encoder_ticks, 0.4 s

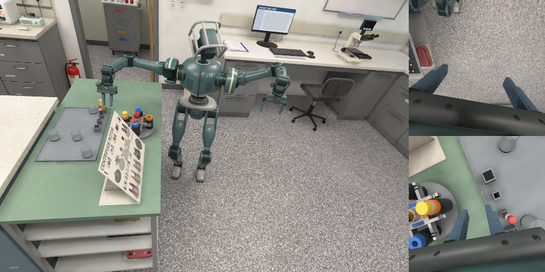R joints 91 102 -81 102 -87 78 -3, 375 -553 157, 37 2 -93, 5 -100 0, 33. L joints 11 115 3 100 117 -100 11, 335 473 285, 0 0 -100, 0 100 0, 110. Torso joints 381. Base. Camera 1545 81 1034, -76 1 -65, -10 99 13
3084,3212,1126,3207,1059,2938,2014,33,2179,3358,2088,3183,3383,908,2169,110,381,0,0,2048

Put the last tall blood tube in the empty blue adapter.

3063,3232,1122,3053,1109,2952,1786,33,2178,3358,2088,3182,3384,908,2168,110,381,0,0,2048
